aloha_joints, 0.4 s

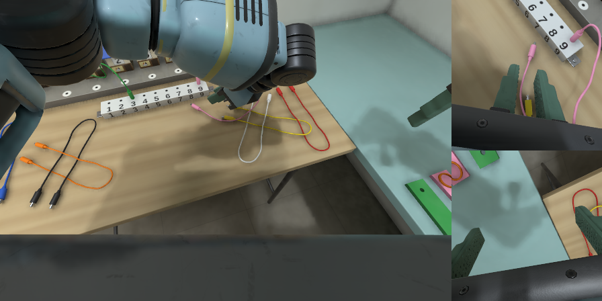R joints 115 77 -61 120 96 -105 38, 428 -391 185, 8 1 -100, -7 100 1, 110. L joints 138 -10 -116 74 83 -103 -40, 562 24 105, 34 62 -71, 88 -48 0, 20. Torso joints 299. Base. Head 0 60. Camera 213 0 442, 50 0 -87, 0 -100 0
[2.405, -0.171, -2.022, 1.299, 1.457, -1.791, -0.691, 0.18, 2.002, 1.351, -1.065, 2.094, 1.673, -1.826, 0.671, 1.00, 0.299, 0.000, 0.000, 0.000, 0.001, 1.052]

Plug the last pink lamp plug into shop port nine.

[2.377, -0.180, -2.098, 1.358, 1.346, -1.742, -0.703, 0.18, 2.001, 1.352, -1.065, 2.094, 1.674, -1.826, 0.671, 1.00, 0.299, 0.000, 0.000, 0.000, -0.002, 1.051]
